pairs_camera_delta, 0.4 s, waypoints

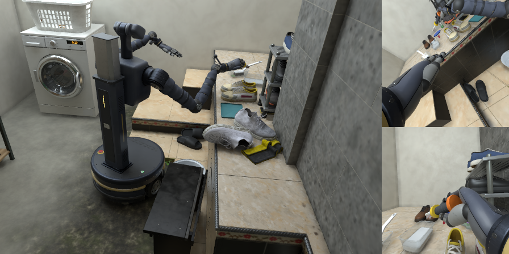R 368 -455 2067, 63 2 77, 71 -41 -57, 11, tips 15 33 124, 24 64 126, 6 54 124, -10 43 56, -22 41 51. L -177 -538 2266, 14 86 49, -97 2 24, 30, tips 56 -104 74, 27 -144 97, 4 -153 102, -18 -145 97, -40 -123 85. Base. Camera 1564, 6 -85 -53

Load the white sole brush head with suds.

R: position x=+35 y=-14 z=+70 rotation rx=-10.2 ry=-3.3 rz=+5.9 grip=-11 thumb thumb_x=+8 thumb_y=+32 thumb_z=-15 index index_x=-5 index_y=-30 index_z=-15 middle middle_x=+0 middle_y=-2 middle_z=-1 ring ring_x=+0 ring_y=-1 ring_z=+0 little little_x=+0 little_y=+0 little_z=+0 | L: position x=+0 y=+0 z=+0 grip=+1 thumb thumb_x=+0 thumb_y=+0 thumb_z=+0 index index_x=+0 index_y=+0 index_z=+0 middle middle_x=+0 middle_y=-1 middle_z=+0 ring ring_x=+0 ring_y=+0 ring_z=+0 little little_x=+0 little_y=+0 little_z=+0 | base forward=+0 left=+0 turn_left=+0.0
